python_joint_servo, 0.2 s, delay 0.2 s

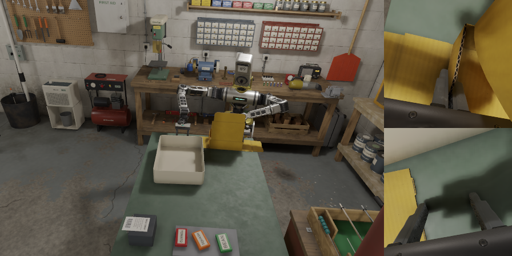R joints 110 62 -120 87 -86 57 -165, 546 -375 875, 38 6 -92, 16 -99 0, 67. L joints 108 21 -113 104 -106 72 -84, 496 66 878, 46 8 -88, 16 -99 0, 3. Torso joints 320. Base. Camera 2134 28 1926, -85 -18 -50, -23 97 5
right.servo_j([1.926, 1.078, -2.096, 1.524, -1.494, 0.989, -2.877])
right.gripper.move(0.067)
left.servo_j([1.877, 0.366, -1.969, 1.809, -1.856, 1.248, -1.464])
left.gripper.move(0.003)
torso.move(0.320)
base.move(0.000, 0.000, 0.000)

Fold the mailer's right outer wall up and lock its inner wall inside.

right.servo_j([1.924, 1.046, -2.094, 1.548, -1.509, 1.000, -2.819])
right.gripper.move(0.062)
left.servo_j([1.847, 0.361, -1.987, 1.786, -1.872, 1.219, -1.475])
torso.move(0.319)
